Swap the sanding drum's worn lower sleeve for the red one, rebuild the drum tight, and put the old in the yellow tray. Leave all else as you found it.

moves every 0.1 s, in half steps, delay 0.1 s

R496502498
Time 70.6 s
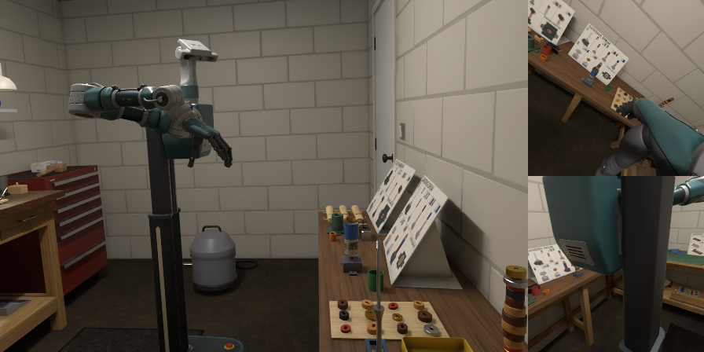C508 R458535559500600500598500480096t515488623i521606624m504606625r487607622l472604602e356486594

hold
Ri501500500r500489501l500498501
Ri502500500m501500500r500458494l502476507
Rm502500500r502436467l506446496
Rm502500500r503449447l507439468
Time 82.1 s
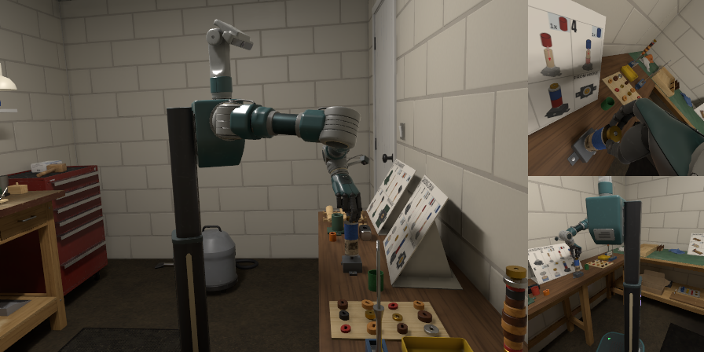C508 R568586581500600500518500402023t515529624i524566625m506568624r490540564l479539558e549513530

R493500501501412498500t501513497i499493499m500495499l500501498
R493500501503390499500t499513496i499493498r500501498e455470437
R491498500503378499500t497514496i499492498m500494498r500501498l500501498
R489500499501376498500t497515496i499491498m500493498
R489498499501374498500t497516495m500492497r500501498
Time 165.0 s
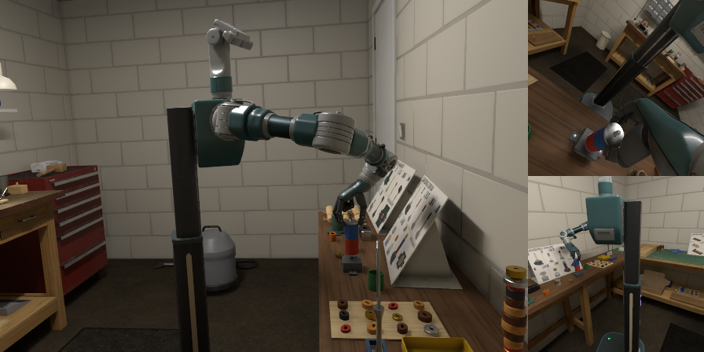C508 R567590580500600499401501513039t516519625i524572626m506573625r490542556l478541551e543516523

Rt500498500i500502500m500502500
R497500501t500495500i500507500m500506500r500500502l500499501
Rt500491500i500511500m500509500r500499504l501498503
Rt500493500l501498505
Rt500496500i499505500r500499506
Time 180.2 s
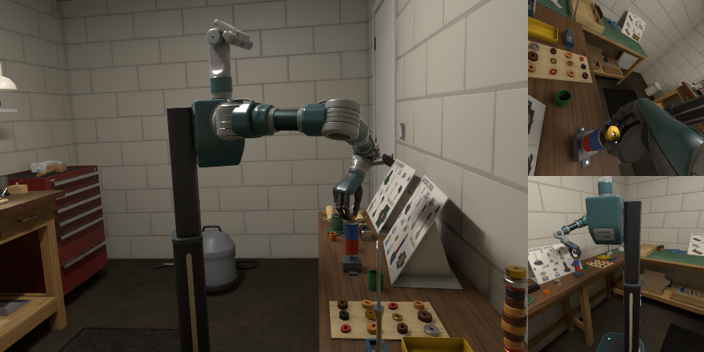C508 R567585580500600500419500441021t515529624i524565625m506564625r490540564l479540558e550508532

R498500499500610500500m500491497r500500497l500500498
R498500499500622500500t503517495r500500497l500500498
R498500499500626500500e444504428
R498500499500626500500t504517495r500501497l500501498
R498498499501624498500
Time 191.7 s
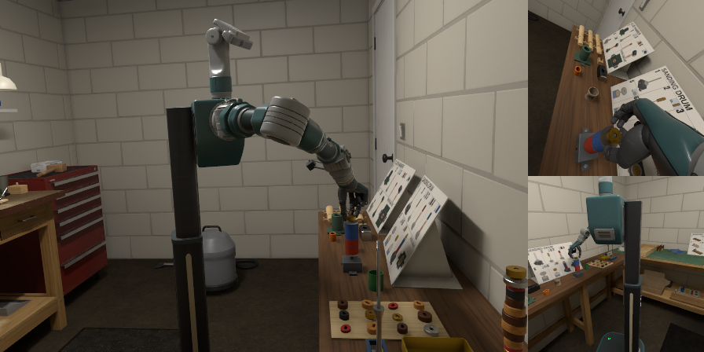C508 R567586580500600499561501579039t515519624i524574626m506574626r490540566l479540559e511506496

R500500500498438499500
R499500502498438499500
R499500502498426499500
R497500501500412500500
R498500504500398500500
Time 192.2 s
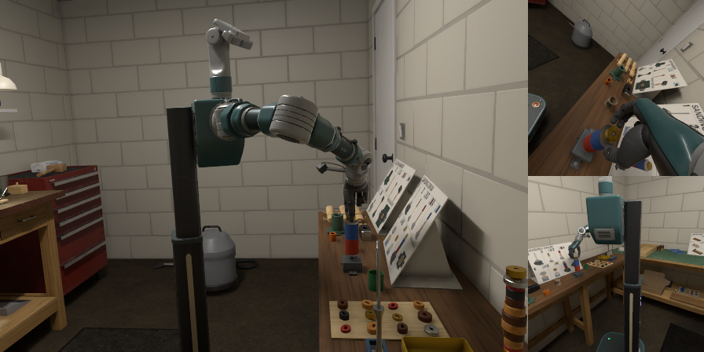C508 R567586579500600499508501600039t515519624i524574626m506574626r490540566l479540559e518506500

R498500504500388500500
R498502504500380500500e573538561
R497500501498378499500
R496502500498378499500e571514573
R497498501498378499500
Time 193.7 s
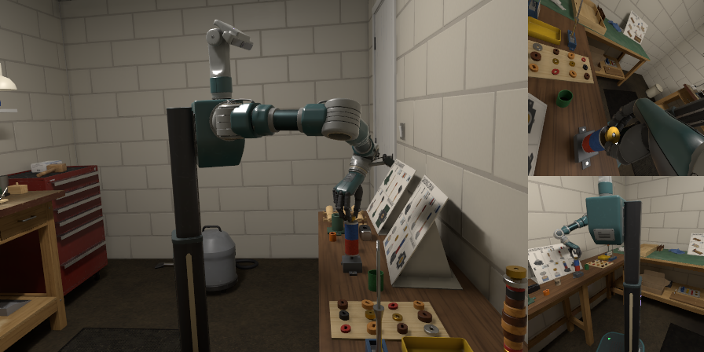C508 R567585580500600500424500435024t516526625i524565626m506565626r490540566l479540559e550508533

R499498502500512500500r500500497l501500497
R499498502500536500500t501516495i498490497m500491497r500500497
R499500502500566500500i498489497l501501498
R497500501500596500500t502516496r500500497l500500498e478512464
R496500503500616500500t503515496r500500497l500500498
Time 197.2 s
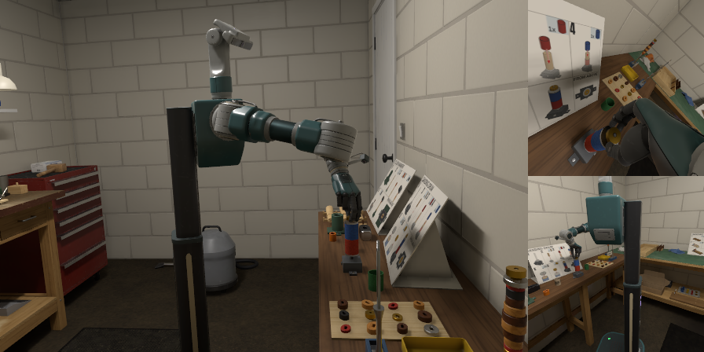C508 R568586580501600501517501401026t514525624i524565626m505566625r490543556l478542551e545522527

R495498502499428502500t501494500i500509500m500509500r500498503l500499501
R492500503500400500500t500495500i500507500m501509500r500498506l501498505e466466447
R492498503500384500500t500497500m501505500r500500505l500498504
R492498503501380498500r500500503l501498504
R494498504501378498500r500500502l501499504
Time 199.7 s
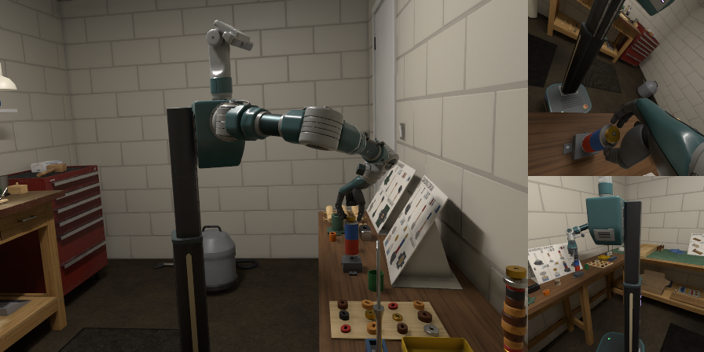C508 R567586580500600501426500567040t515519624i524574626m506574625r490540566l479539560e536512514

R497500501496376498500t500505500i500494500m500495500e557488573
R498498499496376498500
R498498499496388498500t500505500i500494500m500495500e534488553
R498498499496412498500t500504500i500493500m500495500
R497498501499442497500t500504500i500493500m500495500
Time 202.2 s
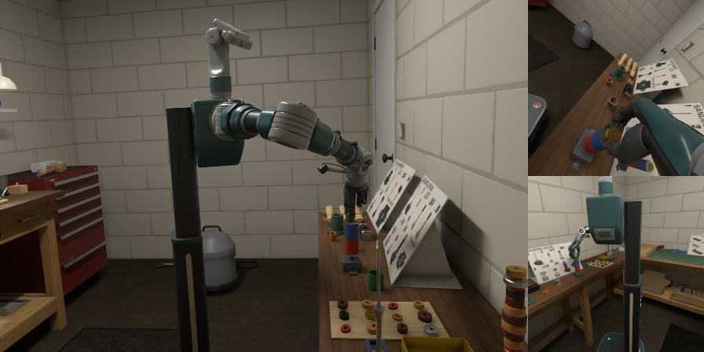C508 R567586580499600499522501598021t516528624i524563626m506564625r490542557l478542551e515509498

R498496504503562499500
R496496504502564501500
R496496504500564500500
R496496504499566502500
R496496504499570502500
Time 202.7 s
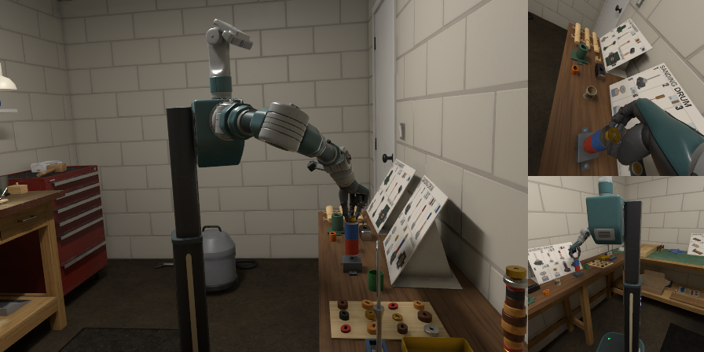C508 R567587579499600500568501573021t515528624i524562626m506564625r490542556l478542551e510510496

R496496504500580500500e532510516
R496498503500590500500
R496498503499602502500
R497498501498614504500e592528566
R497498501496622503500
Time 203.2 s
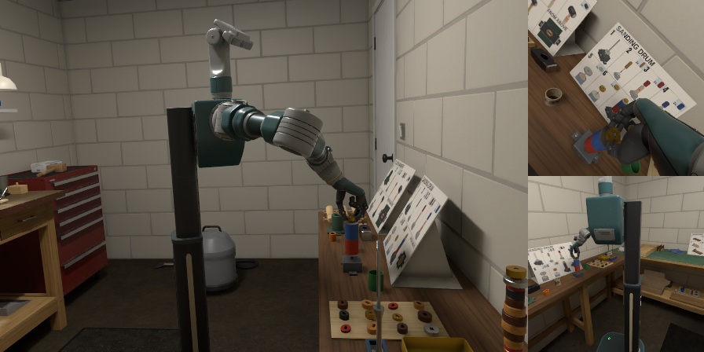C508 R568586580500600501600500501021t514528624i524562626m506565625r490542556l478542551e521514502

R497498501496624503500
R497498501496626503500e574540584
R498498499496624503500t504516496i498491498m500492497r500501500e560528577
R497498501496602503500t502508498i499496499m500496499e547500559
R497498501498566504500t501500500i500501500m500501500r500499500e528488534
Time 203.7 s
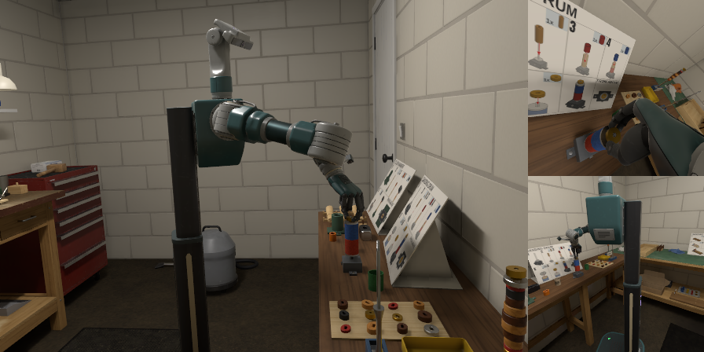C508 R568586580500600501556501417021t514528624i524562626m506564625r490542556l478542551e542523523

R497498501499534502500t500499500r500499500
Rt500498500i500502500m500501500
R495500502499490502500t500498500i500503500m500501500e504478497
R495500502499466502500t500497500i500504500m500503500e502462492
R495498502500438500500t501493500i500511499m500508499r500499502l500499501
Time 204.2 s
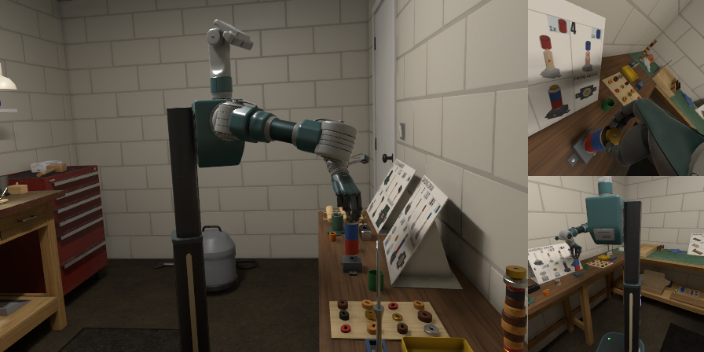C508 R568586580500600500517500402025t513525624i524564626m506567626r490542556l478542551e546520527

R494500504500414500500t501495500i500509499m500506499r500499506l501498505
R492500503500400500500t501497500i500506500m500504500l500499504e460470442
R494498504501394498500l501499506
R496496504501394498500r500500502
R495498502501394498500t501501500i500499500r500500504l501499504
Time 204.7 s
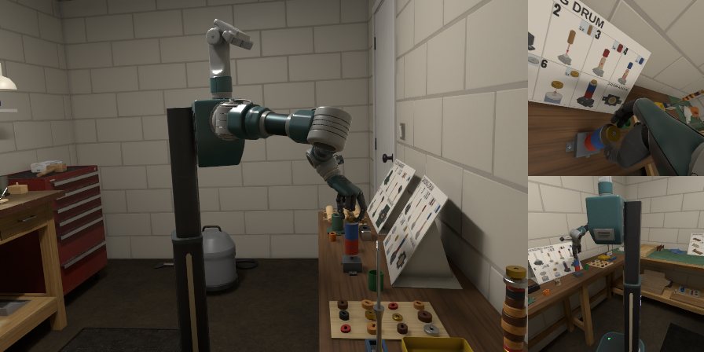C508 R567586580499600500581501442040t514520624i524574625m506574625r490541562l478540555e538512516

R495498502501394498500t501505500i500494500m500495500
R496496503502394496500
R498496504504408497500t500504500i500494500m500495500r500500501
R499498502504430497500t500503500i500494500m501500500
R499498502503456499500t500503500i500494500m500501500
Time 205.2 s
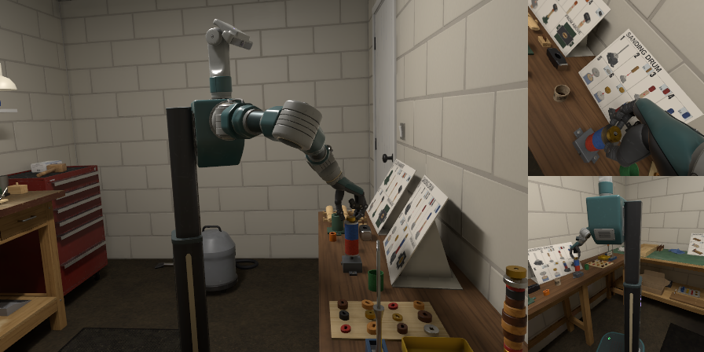C508 R567586580499600499596501530030t515524624i524569626m506570626r490541566l479539559e517509499

Rt500503500i500494500
Rt500503500
R497500501500500500500t500504500i499500499
hold
Ri499495499m500497499
R497500501500510500500t500507498i499491498m500495498r500500498l500501498
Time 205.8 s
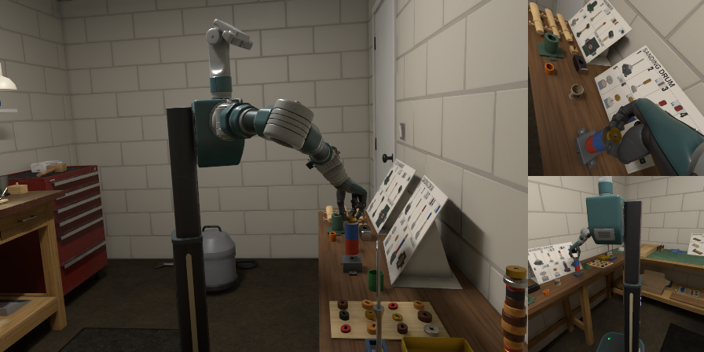C508 R567586580500600500588501548024t515528624i524564626m506571626r490540566l479539559e513508497

R500500500500524500500t500512496i499488497m500492497r500500497l501500497
R500500500500542500500t501515496i498488497m500493498l501500497
R500500500500556500500t502518494i498487496m500492498r500500497l501500497e535504520
R501500498499566502500t503521492i497487495m500491497r500500497
R499500497497568501500t505524491i497486495m499489496l500500498
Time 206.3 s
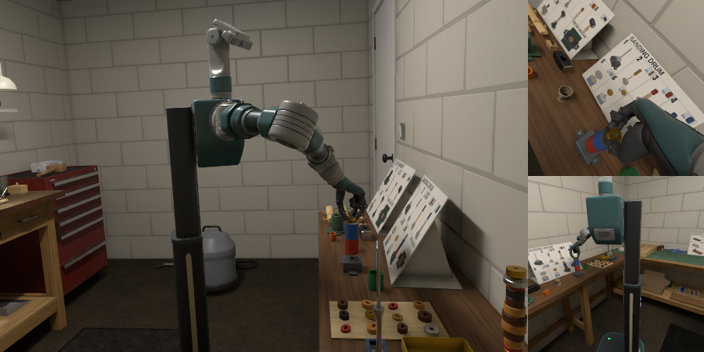C508 R567586580500600500597500523019t514530624i524561626m506568624r490540563l479539556e518509500

R499500497497568501500t505527489i497484494m499488495r500500497l500500498
R500500496497568501500t506530487i497483493m499486494l500500498e559506543
R498500495497570501500t507532486i496482493m499485494r500501497l500501498
R498500495496570503500l500501498
R498500495498570504500r500501498
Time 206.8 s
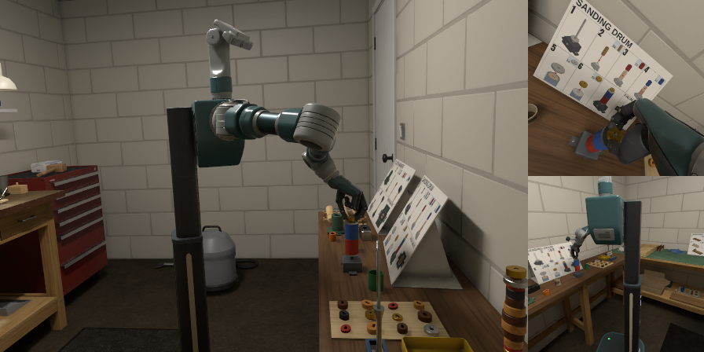C508 R568586581500600501595500470018t513531623i525560625m506567624r490540559l479539553e533512511

R497500492498570504500
R496500491497570501500t510532485r500501499l500501499e536516545
R495500493496570503500e532516543
R495500493498570504500e526514538
R493500492498570504500t513532486i497487494r499501499
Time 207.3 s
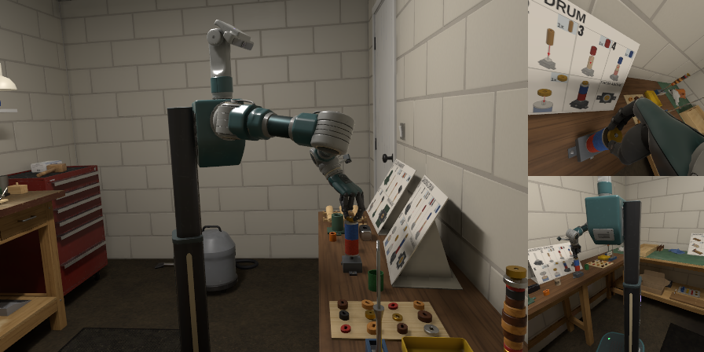C508 R568586581501600501556500417018t510530623i524558625m506567624r490542556l478541551e543516522

R490500493498558504500t508516496i499495498m500493498r500501500
R489500495498538504500t502500500i500502500m499500500r500499500e510504516
R489500495499520502500t503499500i500503501m500501500r500499500e506496510
Rt503499500i499502500m500502500
Rt503500500i499502500m500503500
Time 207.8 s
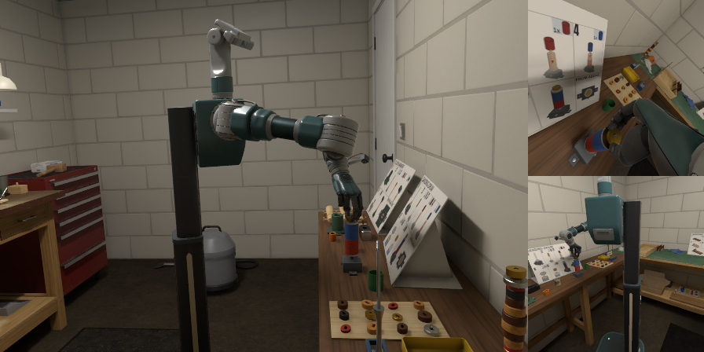C508 R568586580501600500518500402022t507527623i525559625m506568624r490541556l478541551e546518528

Rt501500500i499502500m500504500
Rt503494500i500513500m500509500r500499504l500499501
Rt505493500i500515499r500499503l501498505
Rt506493501i500511500m500504501r500499507l500499504
Rt503498500i499503500m500499500l500499503
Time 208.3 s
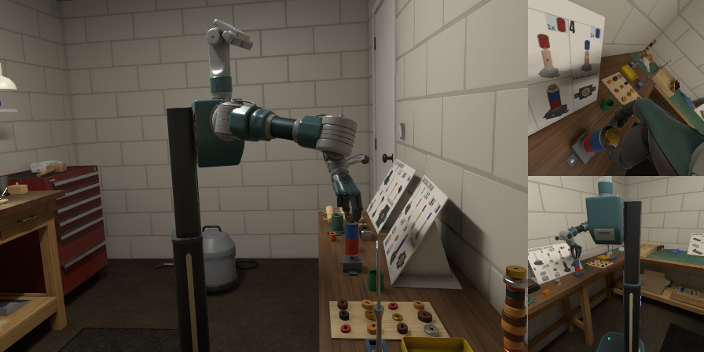C508 R567586579500600500517500401039t512520624i524572625m506577625r490540559l478540552e546518528

R496494503t501501500m500497500l500499504
R496476503m500497500r500500502l501499504e503476499
R499458506t500501500m500499500r500500502l501500502e507458504
R504450527500496500500r500500502l501500502e520440523
R507454553500492500500t500498500i500502500m500502500e532438547
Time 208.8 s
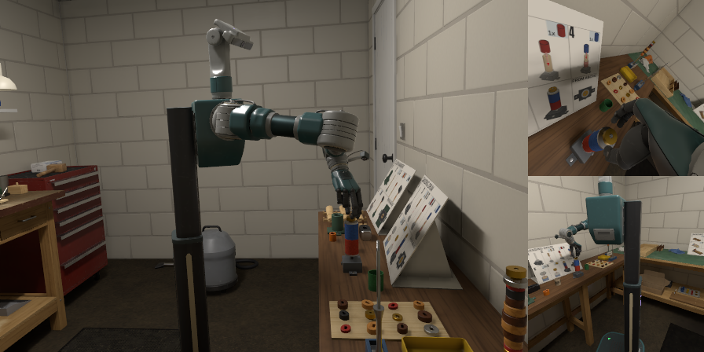C508 R568582580500600500517500402041t515519624i523575625m506575625r490540565l479539558e547514528

R513470578500488500500l500500501
R515486595497486501500t500497500i500503500m500503500
R517502600497482501500
R519512601500480500500t500496500i500503500m500503500
R516528597501480498500
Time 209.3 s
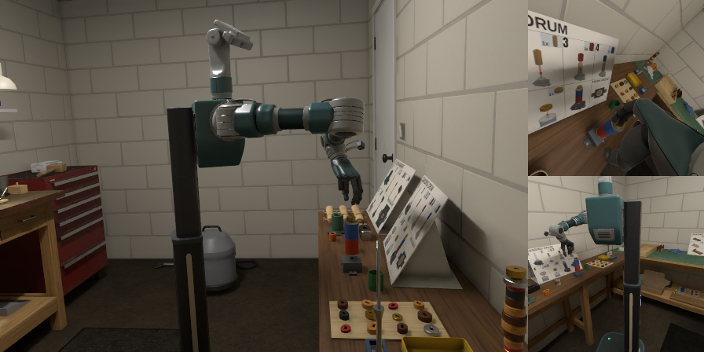C508 R571575600499600499528499404046t515516624i523578625m506578625r490540566l479539560e557507547

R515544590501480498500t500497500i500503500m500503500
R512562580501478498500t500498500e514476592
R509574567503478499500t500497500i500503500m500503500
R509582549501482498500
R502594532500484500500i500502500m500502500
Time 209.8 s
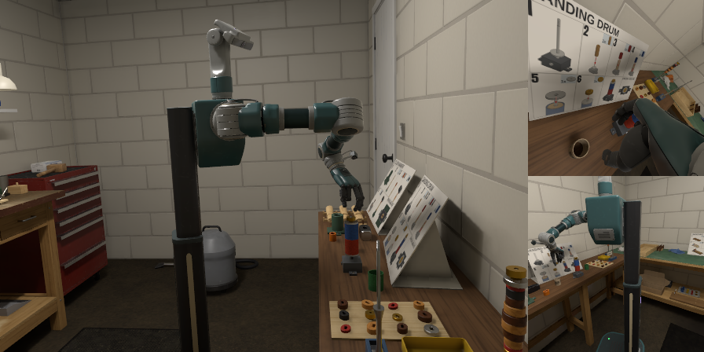C508 R576586621500600499544500410053t515513624i523581625m506581625r490540566l479539560e561507570

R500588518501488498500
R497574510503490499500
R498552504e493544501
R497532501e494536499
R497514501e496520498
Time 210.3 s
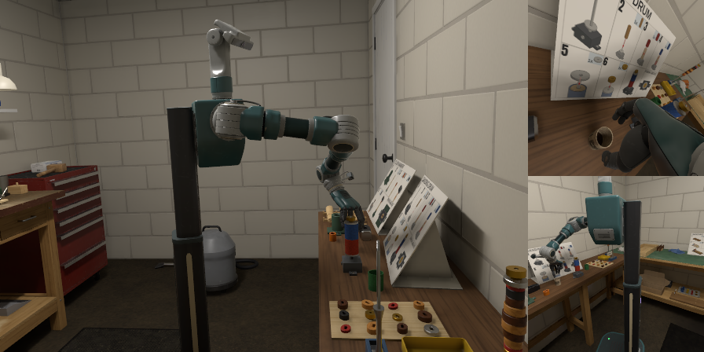C508 R577608627500600500554500416057t515511624i523583625m506583625r490540566l479539560e560521576

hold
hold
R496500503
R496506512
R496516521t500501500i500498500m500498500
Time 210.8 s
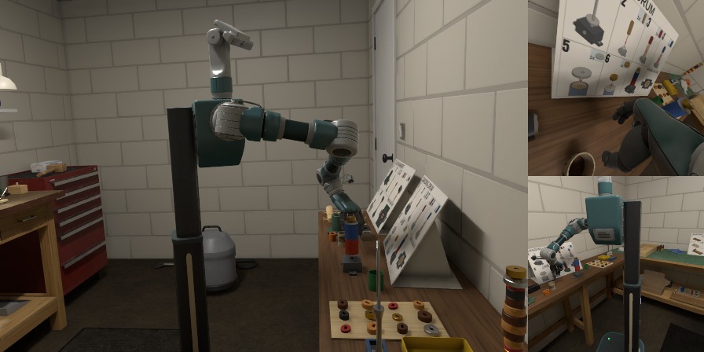C508 R577611627500600500554500416057t515511624i523583625m506583625r490540566l479539560e559523576

R497530519t501505500
R498540508498500499500t500503500i500498500e489536513
R496538503t500505500i500495500m500495500
R497526501t500504500
Ri500495500m500495500
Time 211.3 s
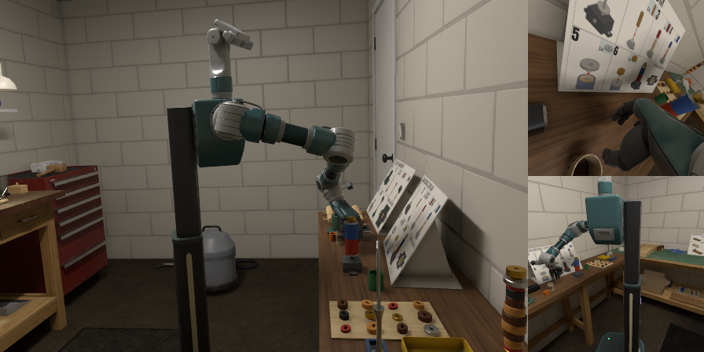C508 R576618630500600500554500416051t515514624i523580625m506581625r490540566l479539560e557530580

R497502501t500504500i500495500m500495500
R497500501m500496500
Rt500503500i500496500m500496500
Rt500503500i500496500m500496500
Rt500503500i500496500m500496500
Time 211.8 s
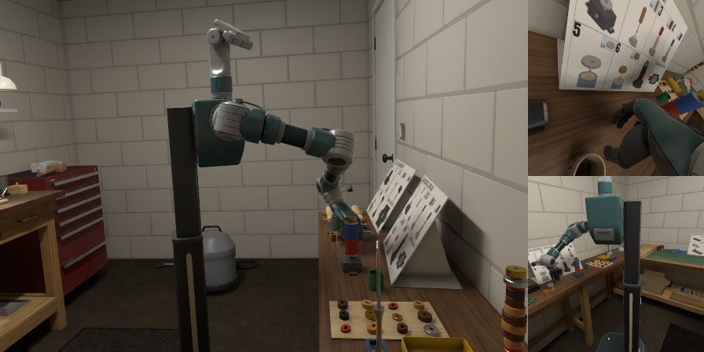C508 R577620630500600500554500416037t515520624i523572625m506573625r490540566l479539560e557531580

Rt500503500i500496500m500496500
Rt500503500i500496500m500496500
Rt500504500i500496500m500496500
Ri500496500m500496500
Rt500504500i500496500m500496500
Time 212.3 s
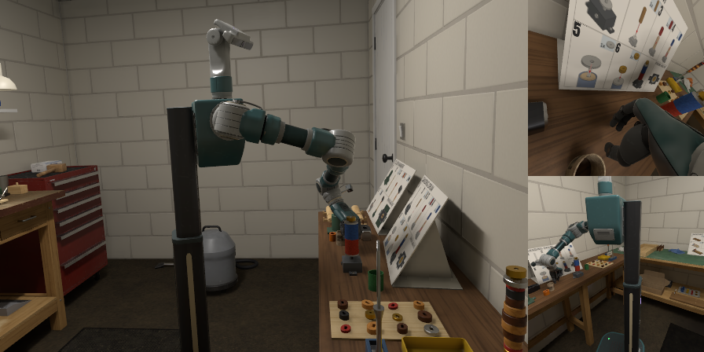C508 R577620630500600500554500416026t515525624i523566625m506566625r490540566l479539560e557531580

Rt500504500i500496500m500496500
Rt500504500i500496500m500496500
Rt500504500i500496500m500496500
Rt500504500i500496500m500496500
Rt500504500i500496500m500496500
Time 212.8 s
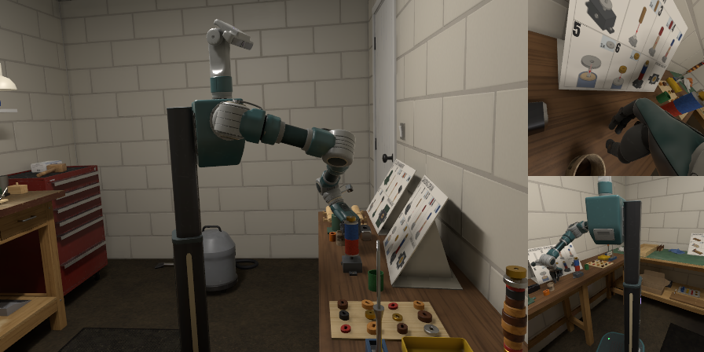C508 R577620630500600500554500416015t515530624i523560625m506560625r490540566l479539560e557531580

Rt500504500i500496500m500495500
Rt500504500i500495500m500495500
Rt500504500i500495500m500495500
Rt500504500i500495500m500495500
R497494501t499497500i500506500m500507500
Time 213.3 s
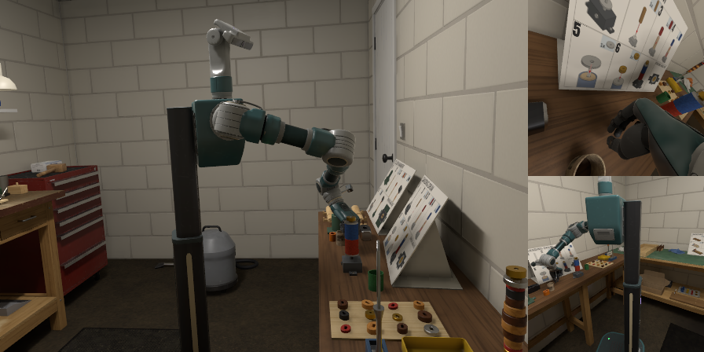C508 R577620630500600500554500416002t516536624i523553626m506553625r490540566l479539560e557531580

R497478501t499491500i500513500m500514500
R498458504500496500500t500499500i500505500m500505500
R496442507500482500500t500496500i500505500m500505500
R493438514500466500500t500498500i500503500m500502500
R488450528500452500500t500491500i500510500m500509500e511452496
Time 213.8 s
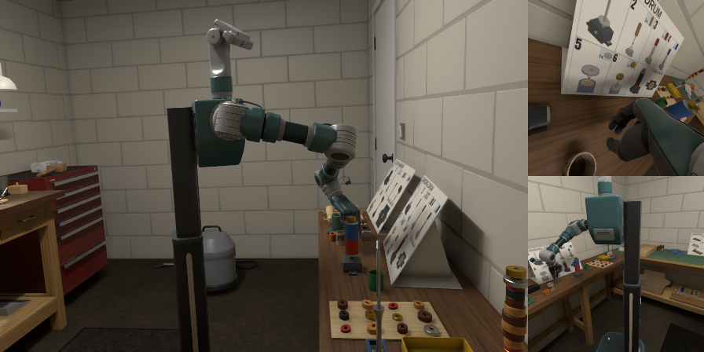C508 R576611631500600500561500421014t515532624i523561626m506562625r490540566l479539560e558527578

R485468539500444500500t500498500i500502500m500502500
R481484551500436500500t500494500i500505500m500505500e502488505
R481496555500432500500t500498500i500502500m500502500e499506497
R481512551500440500500t500492500i500508500m500508500
R485522539502454501500t500488500i500512500m500512500e496520503
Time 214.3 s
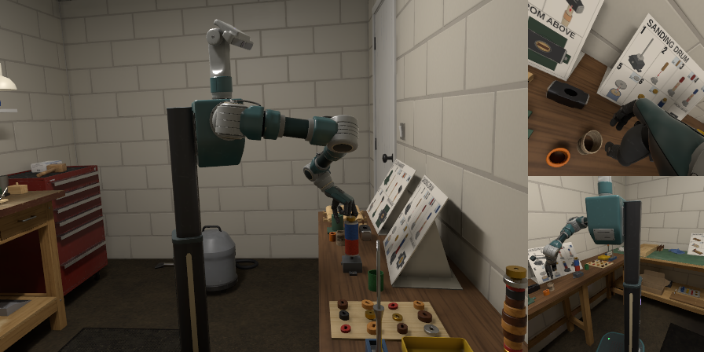C508 R573605642500600499593500464029t515525624i524569626m506569625r490540566l479539560e560520578

R490526524502474501500t500486500i500513500m500513500e494532495
R496522509m500509500e494530495
R499512502501498498500e496518496
hold
hold
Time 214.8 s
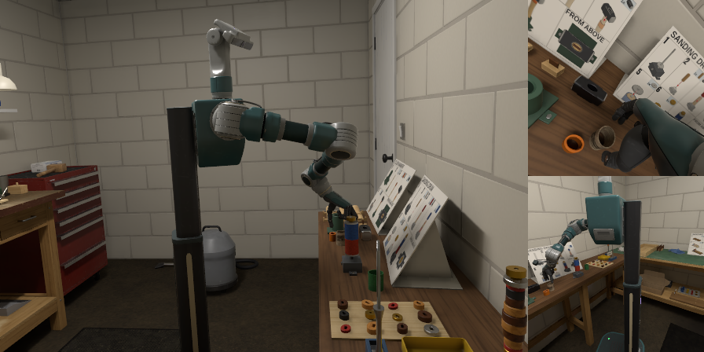C508 R572610646500600500598500480057t515511624i524583626m506583625r490540566l479539560e559525577

hold
R499514502
R501528503t500502500i500498500m500498500
R499538502t500506500
R499536502t500503500
R497530501500502500500t500505500i500495500m500495500
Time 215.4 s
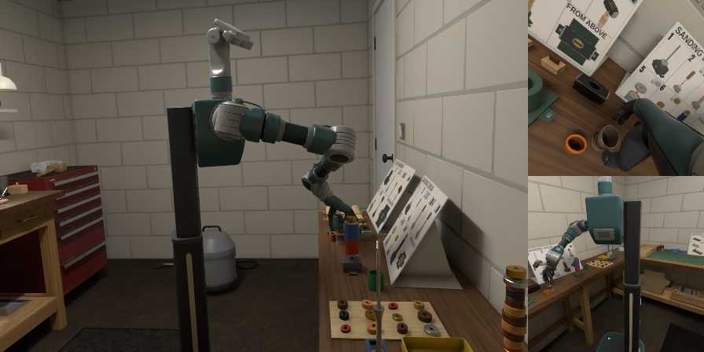C508 R572615646500600500598500480055t515512624i524582626m506582625r490540566l479539560e558529578

R499520502t500504500m500495500
R499510502t500504500i500495500m500495500
Rt500504500i500494500m500495500
Rt500504500i500494500m500495500
Rt500504500i500494500m500495500
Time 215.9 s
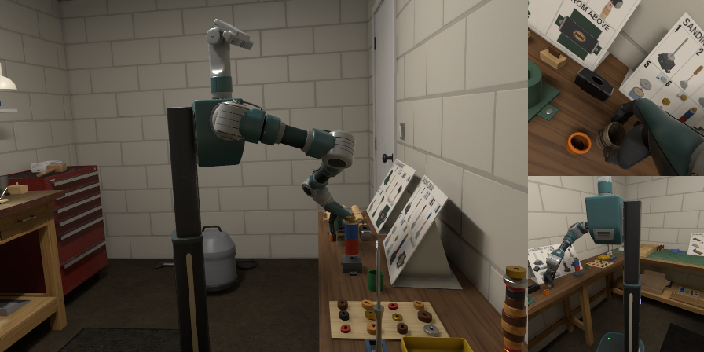C508 R572620646500600500598500479042t515518624i524575626m506575625r490540566l479539560e557532579

Rt500499500i500499500m500495500
Rt500503499i500498499m500499499
R497500501t501508499i500496499m500498499r500500498l500501498
Rt501514498i499494499m500497499r500500497l501500497e503494504
Rt501512498m500496499l501500497
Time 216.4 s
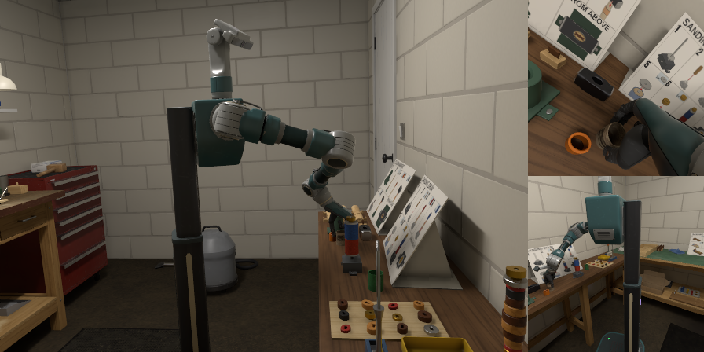C508 R572620646500600500598500479038t515519624i524571625m506572625r490540566l479539559e557532579

Rt501512498i499493499m500494499r500500497l501501497
R497494501m500494498r500500497l501500497
R497474501l500500498
R498448499500502500500r500500497l500500498
R499420493500504500500e513454479
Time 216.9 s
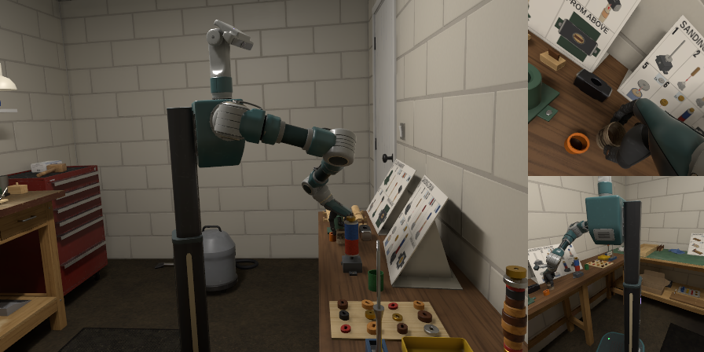C508 R572617646500600500598500479036t515520624i524571626m506572625r490540561l479539554e557530579

R498400486500508500500e514440476
R500390473500510500500t500511498r500501498l500501498e512434466
R502394461500510500500e508440453
R503400445498510499500e504442439
R502408434498512499500m500495499r499501499l500501499e498446432
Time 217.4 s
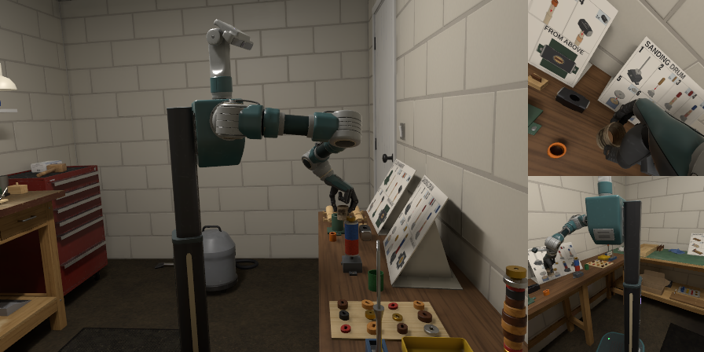C508 R573591639500600501596500472036t515520624i524571626m506572625r490541557l479541552e560516570

R503416423500514500500e492446422
R503426414499514502500
R502436407499516502500r500502499
R502446403497516501500
R503454399498516499500e461472407
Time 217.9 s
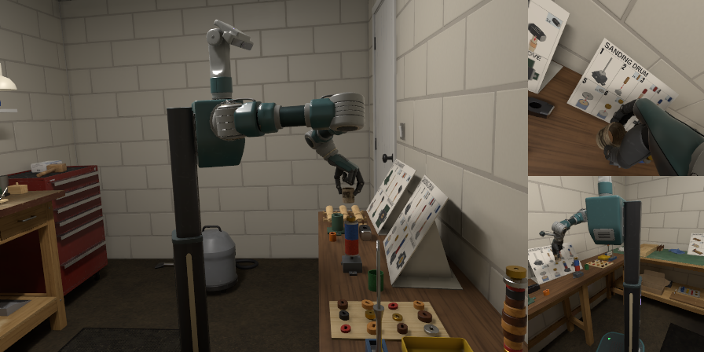C508 R574571617500600501591500459036t515520624i524571626m506572625r490542556l478541551e557503549

R504460397498516499500e453474405
R503466394500518500500e444482398
R503470392499518502500e436492401
R503474390500518500500e427496408
R503480390498518499500e423502412
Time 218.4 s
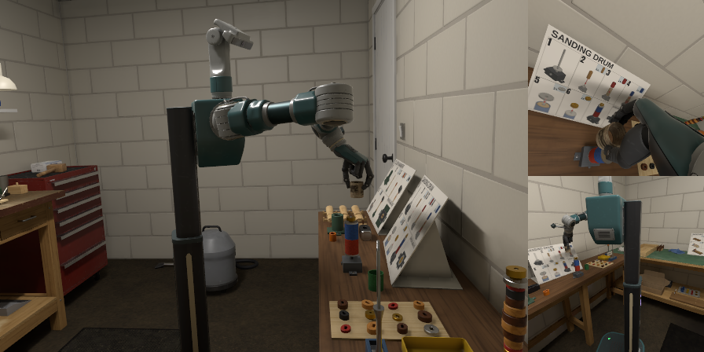C508 R575562588500600501584501446036t515520624i524571626m506572625r490543556l478541551e544498524

R505482391498518499500e420506422
R505486391498518499500
R505490391500520500500
R504492388500520500500
R504494388498520499500
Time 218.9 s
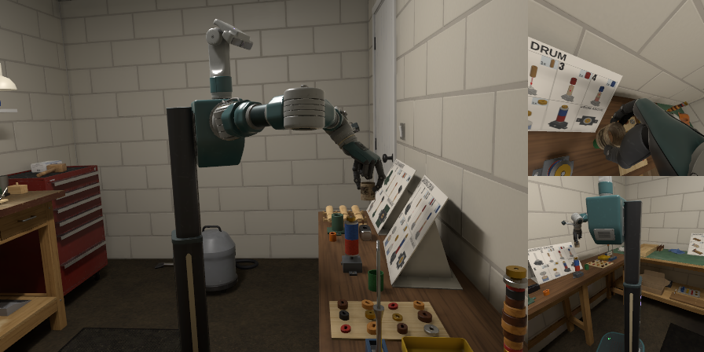C508 R577558559500600501574501432036t515520624i524571626m506572625r490543556l478541551e523500503

R504496388498520499500
R504498388498520499500
R504500388498520499500
R504502388498518499500
R506504389498518499500
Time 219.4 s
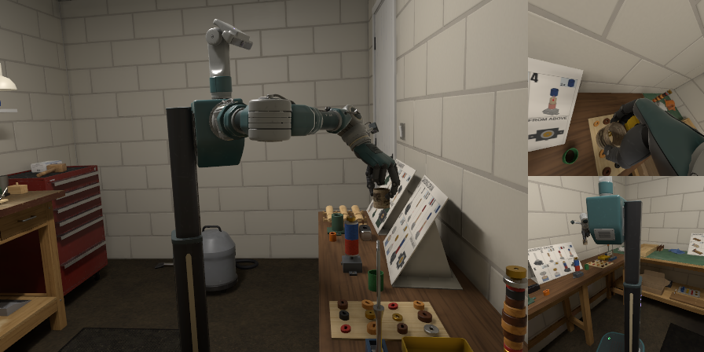C508 R578558529500600501561501421036t515520624i524571626m506572625r490543556l478541551e502505493

R504506388498518499500
R504510388498520499500t502511498
R504514388498518499500e464512496
R506516389498518499500e472512497
R504520388498518499500e480510499
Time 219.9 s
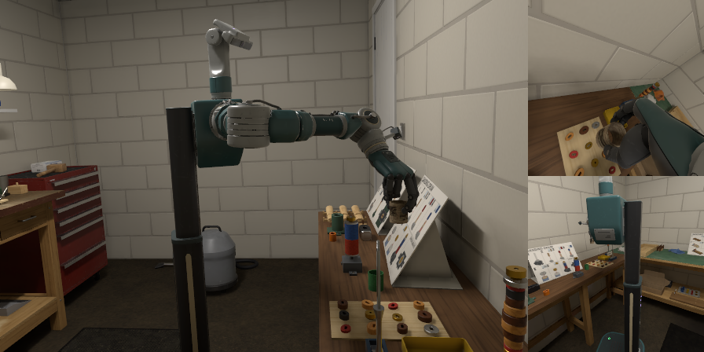C508 R580561502499600500548501412036t515520624i524571626m506572625r490543556l478541551e490508490

R505524391498518499500
R503532394498516499500
R503540396500516500500
R503548399501514498500
R503556403499514497500
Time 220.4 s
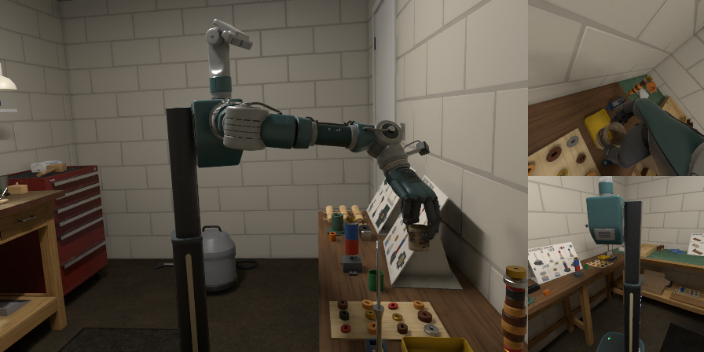C508 R581570470499600501533501406036t516520624i524571626m506572625r490543556l478541551e489509490

R503566412498514499500
R502578420498512499500
R501590436498512499500
R499596448498512499500
R501600467498510499500
